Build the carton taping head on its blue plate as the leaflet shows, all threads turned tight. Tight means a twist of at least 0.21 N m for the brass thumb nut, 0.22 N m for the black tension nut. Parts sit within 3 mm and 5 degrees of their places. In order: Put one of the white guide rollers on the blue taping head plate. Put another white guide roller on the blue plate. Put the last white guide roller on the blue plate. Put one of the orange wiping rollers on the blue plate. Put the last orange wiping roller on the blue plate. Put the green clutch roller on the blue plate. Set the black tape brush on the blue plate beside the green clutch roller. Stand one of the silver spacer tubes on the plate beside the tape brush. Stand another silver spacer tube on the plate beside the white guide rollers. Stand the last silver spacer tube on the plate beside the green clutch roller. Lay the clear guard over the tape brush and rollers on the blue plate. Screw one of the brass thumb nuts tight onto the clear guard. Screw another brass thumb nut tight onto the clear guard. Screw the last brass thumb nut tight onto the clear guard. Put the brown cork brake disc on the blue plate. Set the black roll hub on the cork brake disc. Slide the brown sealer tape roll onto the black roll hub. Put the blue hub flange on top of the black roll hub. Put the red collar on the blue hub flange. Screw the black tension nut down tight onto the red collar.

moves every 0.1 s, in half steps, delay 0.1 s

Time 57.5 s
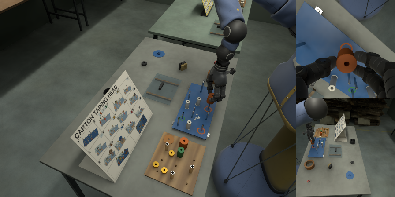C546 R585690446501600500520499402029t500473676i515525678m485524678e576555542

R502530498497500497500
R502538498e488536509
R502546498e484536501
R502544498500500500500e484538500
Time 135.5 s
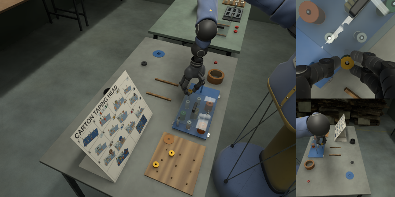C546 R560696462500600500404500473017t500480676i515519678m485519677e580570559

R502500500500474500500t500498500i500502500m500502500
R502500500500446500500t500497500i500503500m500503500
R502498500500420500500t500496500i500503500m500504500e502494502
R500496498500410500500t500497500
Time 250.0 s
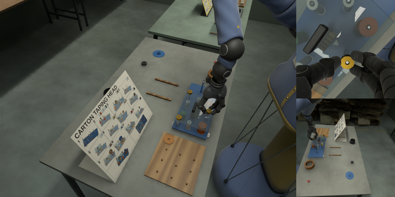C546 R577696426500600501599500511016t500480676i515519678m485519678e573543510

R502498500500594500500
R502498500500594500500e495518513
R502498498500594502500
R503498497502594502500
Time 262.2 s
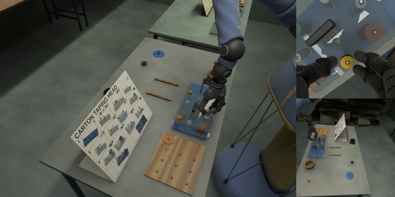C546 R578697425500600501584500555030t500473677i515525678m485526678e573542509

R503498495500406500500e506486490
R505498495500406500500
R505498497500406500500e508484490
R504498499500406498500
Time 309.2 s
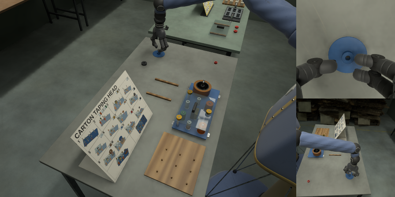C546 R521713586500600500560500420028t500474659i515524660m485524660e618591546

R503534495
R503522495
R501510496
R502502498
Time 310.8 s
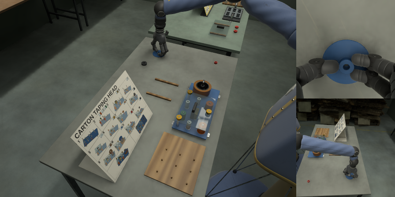C546 R521719586500600500560500420019t500478658i515519660m485519660e618595546

Ri500496499
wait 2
R501486496
R501472496
R501448496
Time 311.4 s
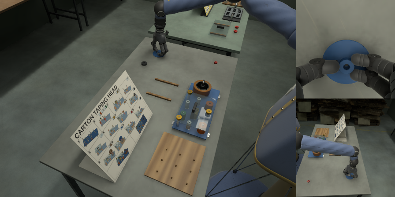C546 R521718586500600500560500420018t500478658i515519660m485519660e618593547

R504426491
R514406472
R526398451e533438503
R540406430
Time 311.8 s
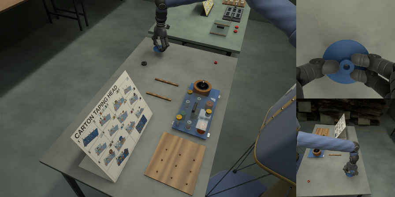C546 R523702582499600500560500420018t500478658i515518660m485519660e626581548

R548422412
R556442400
R558456391e558472512
R561470386e554480511
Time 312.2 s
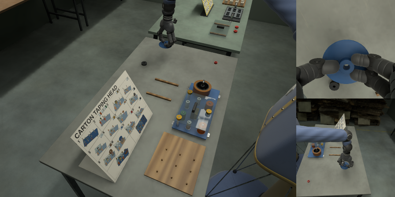C546 R534687563499600501560501420018t500478658i515518660m485519660e642572551

R563478386e549486510
R563486386
R563492384
R562496382e530502508
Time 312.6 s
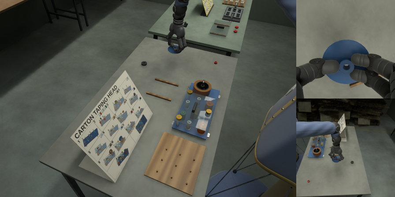C546 R548683539499600501560502420018t500478658i515518660m485519660e653569553

R563498384i500496498m500495498e526498505
R563498384e519500504
R563500384e511482495
R563500384e503464487
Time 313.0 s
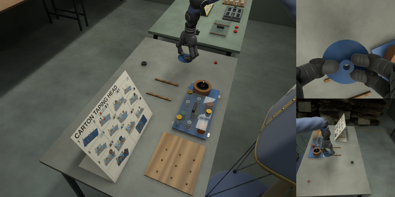C546 R562682514499600501560502420018t500478658i515518660m485519660e658566553

R563500384e497472488
R560502389e493492495
R555506398495498497500e487502499
R544508421e487504499
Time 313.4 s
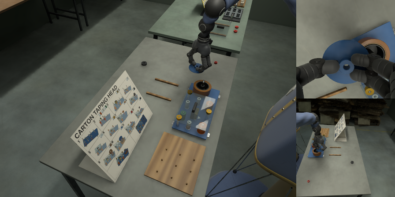C546 R575683491499600501560502420018t500478658i515518660m485519660e655561551

R530508442498500498500
R519506463
R510504479
R504502489
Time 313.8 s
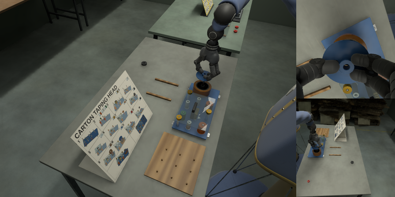C546 R581685480500600501560501420018t500478658i515518660m485519660e652561550

hold
hold
R502498498
R502500498
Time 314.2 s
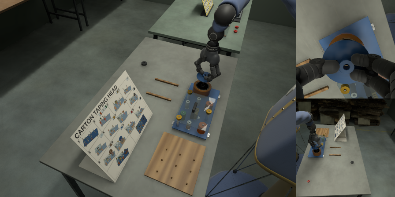C546 R581685480500600500560500420018t500478658i515518660m485519660e652561550

R502508498500500498500
R501516496
R499520496500500498500
R499520496
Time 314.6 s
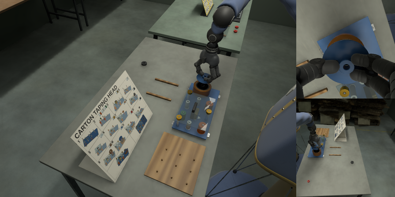C546 R581689480501600499560499420018t500478658i515518660m485519660e650564551

R502526498
R502532498e491520504
R502538498
R499538496
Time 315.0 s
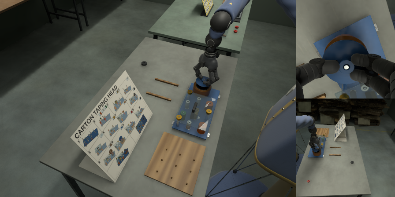C546 R581696480502600499560499420018t500478658i515518660m485519660e647568551

R499530496
R502516498
R502504498
hold
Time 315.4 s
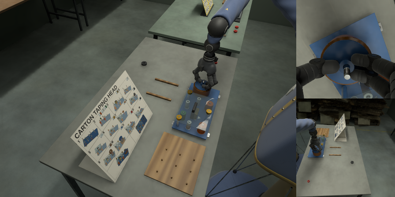C546 R581701480502600499560499420018t500478658i515518660m485519660e645571552

hold
Rt500502500i500498499m500498499
Rt500499500i500499500m500499500
R502486498t500498500i500502500m500502500
R502470498t500497500i500503500m500503500
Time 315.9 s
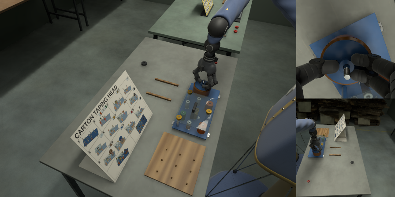C546 R581700480501600499560499420020t500476659i515519660m485519660e646571552

R502444498t500497500i500504500m500504500e525466494
R506426507e544456495
R524436544t500499500i500503500m500503500e584476508
R545460584e622504523
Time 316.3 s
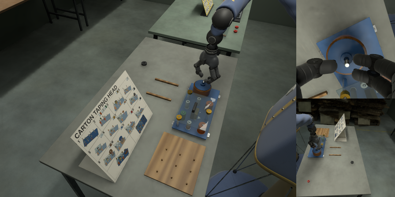C546 R583688484501600500560499420026t500474658i515523660m485523660e656563552

R556480606t500501500e637524527
R558490608500502500500e634532522
R556494605502502500500e624536516
R555494603504502499500e617540511
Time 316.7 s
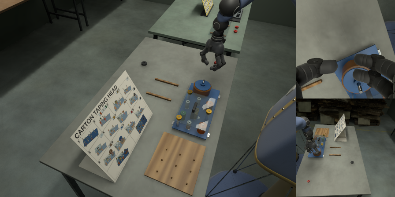C546 R596685508501600498560498420027t500475658i515524660m485524660e686569557

R556498605504502499500e610540505
R556502606e607544501
R558508606502502500500e598550497
R556514606e587550495
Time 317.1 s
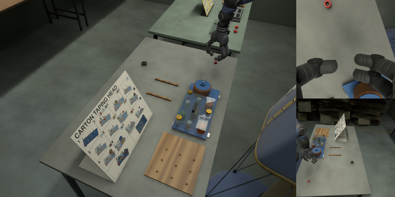C546 R608686531500600498559498419027t500475658i515524660m485524660e710578557

R556524605504502499500e576548494
R552538597e564548494
R545554582504502499500
R534566562
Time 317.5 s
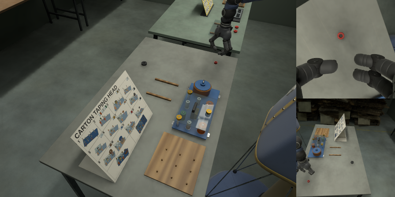C546 R619694552500600498558499418027t500475658i515524660m485524660e724589556

R521562538
R510548516
R503530503
R502516500502500502500
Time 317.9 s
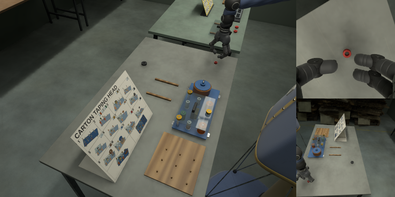C546 R622705558501600499558499418027t500475658i515524660m485524660e725594556

R502504498
hold
R500498498
hold
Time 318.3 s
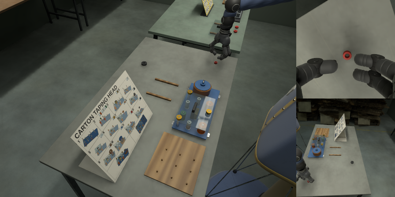C546 R622706558500600500558500418027t500475658i515524660m485524660e726594556

hold
hold
R501506496t500501500i500499500m500499500e500498500
R501520494t500503499i500498499m500497499
R501534494t500501500i500499500m500499500
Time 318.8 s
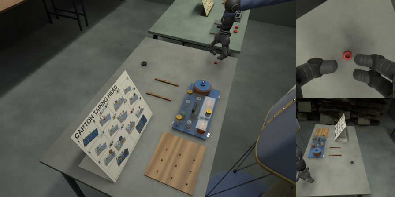C546 R622708558500600500558500418026t500475658i515524660m485524660e725594556

R501544494t500502499i500498499m500498499
R501544496t500503499i500497499m500497499e497532505
R501536496t500499500i500499500m500499500e503528503
R502524498t500501500i500499500m500498500e502518502
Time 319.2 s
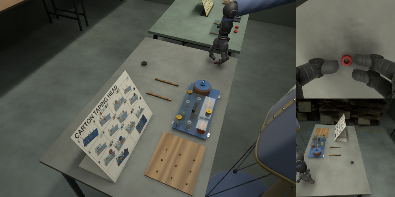C546 R622718557500600500558499418021t500478657i515521659m485521659e724598558

R499510496t500499501m500500501
Rt500502500i500499500m500498500
R502498498t500500501i500500501m500500501
hold
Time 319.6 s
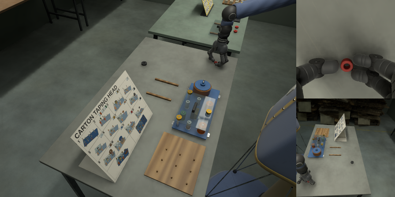C546 R622721557500600500558500418020t500478658i515521659m485520660e723599558

Rm500501500
Rt500504500i500496500m500496500
Rt500505500i500495500m500495500
Ri500495500m500495500
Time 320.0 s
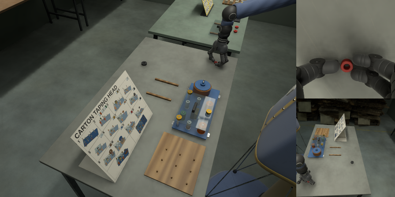C546 R622721557500600500558500418017t500479659i515519660m485519660e724599558

Rt500504500i500495500m500495500
Rt500499500i500499500m500499500
Rt500501499i500499499m500499499
Rt500502498i500498498m500498498
hold
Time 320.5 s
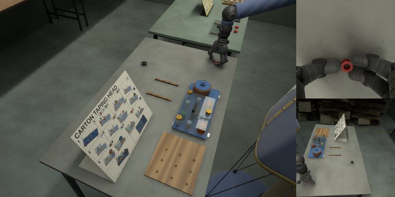C546 R622721557500600500558500418012t500481658i515516660m485516660e724599558

Rt500504498i500497499m500497499
Rt500503499
hold
R499496496m500497499
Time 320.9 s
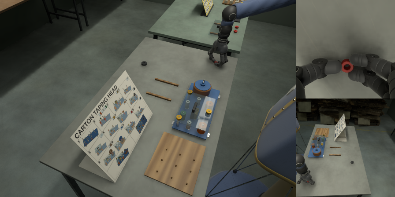C546 R622721557500600500558500418011t500482658i515516660m485515660e724599558

R499488496
R500476498
R500456498
R498436492
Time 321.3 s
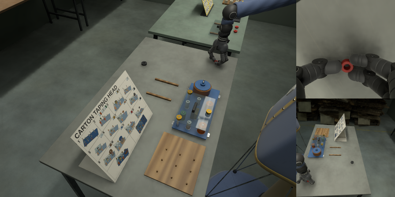C546 R622716557500600500558500418011t500482658i515516660m485515660e725599557

R492412481e503476495
R483398467e493466497
R472398445500498498500e478458501
R461410425
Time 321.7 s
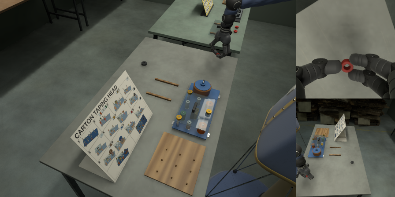C546 R619696550499600500558500419011t500482658i515516660m485515660e724592556

R449430407
R444450395500498498500e428452510
R441468388e415432504
R440480384e403426499
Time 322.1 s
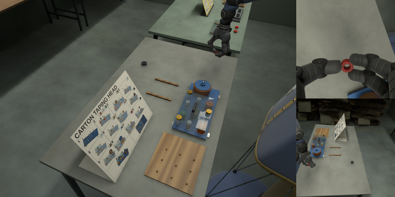C546 R607685529500600501559501419011t500482658i515516660m485515660e707579558

R440490384498498500500e403444499
R442498384e395460496
R442500386e388468494
R440500386496498501500e385472488
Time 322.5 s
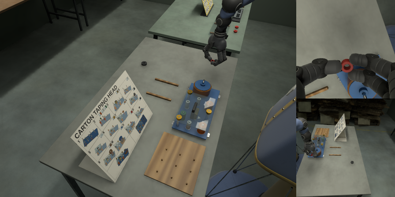C546 R594684505500600502559501420011t500482658i515516660m485515660e682566556

R443504390e388478484
R449506399e396486482
R460506421e419494485
R471506443
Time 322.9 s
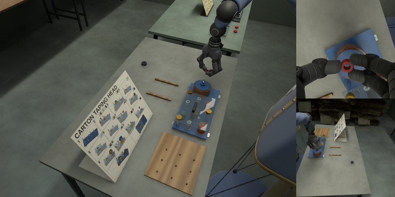C546 R583685485500600501560501420011t500482658i515516660m485515660e657561551

R484508465
R494506481
R498502490
hold
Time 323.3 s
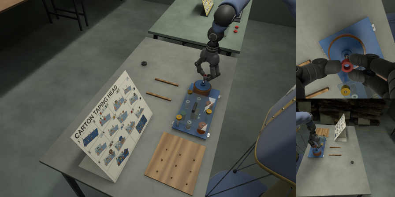C546 R581687480500600500560500420011t500482658i515516660m485515660e652561550

hold
hold
R499506496498500500500
R499516496
R500520498498500498500
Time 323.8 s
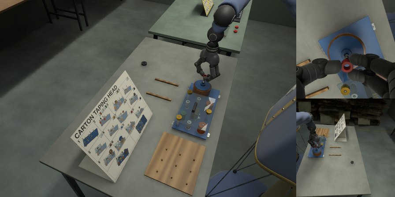C546 R581688480500600499560499420011t500482658i515516660m485515660e652563551

R500518498
R501518496498500500500
R501520496
R502524498e497516505
